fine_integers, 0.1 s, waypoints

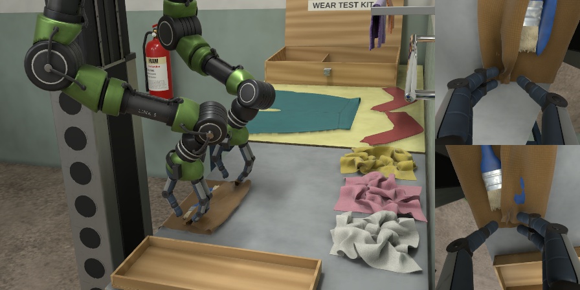R 176 -147 838, 0 0 -100, 100 -8 0, 30, tips 0 -24 145, 12 23 147, -12 23 147. L 213 98 838, 0 0 -100, -100 1 0, 30, tips 0 24 146, 12 -23 147, -12 -23 147. Base. Camera 628 -1185 1405, -32 89 -34, 95 32 -5
17606,-14749,83849,23066,21321,-56,2985,0,-2385,14498,1151,2327,14695,-1152,2294,14675,21302,9835,83836,-22109,22274,8,2980,0,2384,14570,1152,-2280,14687,-1151,-2332,14688,0,0,0

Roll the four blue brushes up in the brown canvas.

17897,-14530,83010,23897,20384,-42,3014,0,-2410,14505,1152,2268,14725,-1152,2328,14706,21556,9970,82825,-22180,22231,51,3009,0,2376,14574,1152,-2306,14718,-1152,-2288,14718,-14,4,1
